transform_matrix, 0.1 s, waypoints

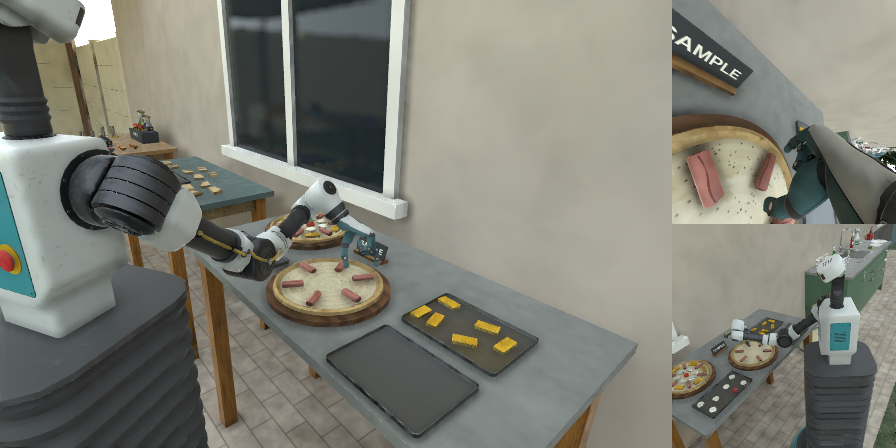R 557 -368 76, -34 -17 -93, 45 -89 0, 47, tips 15 4 124, 15 89 125, 7 44 74, -10 40 66, -22 39 59. Base. Camera -414 -672 585, 87 34 -36, 37 -93 0
matrix: 0.827 0.450 -0.338 0.557 0.417 -0.893 -0.171 -0.368 -0.379 0.000 -0.926 0.076; gripper: 0.047; thumb: 0.015 0.004 0.124; index: 0.015 0.089 0.125; middle: 0.007 0.044 0.074; ring: -0.010 0.040 0.066; little: -0.022 0.039 0.059
base: 0.000 0.000 0.000

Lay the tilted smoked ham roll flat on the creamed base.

matrix: 0.833 0.427 -0.352 0.554 0.393 -0.904 -0.168 -0.372 -0.390 0.001 -0.921 0.075; thumb: 0.014 0.005 0.124; middle: 0.007 0.044 0.075; little: -0.021 0.039 0.060
base: 0.000 0.000 0.001
